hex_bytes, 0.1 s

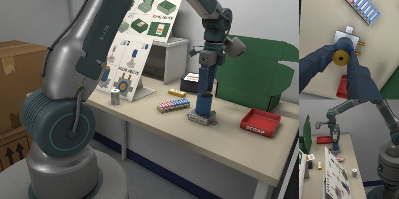R 227 308 809, 0 100 -1, 61 1 79, 32. Camera 432, 1 41 91, 100 -3 0

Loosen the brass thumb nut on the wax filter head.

82B7F97FF7FE80051BB10
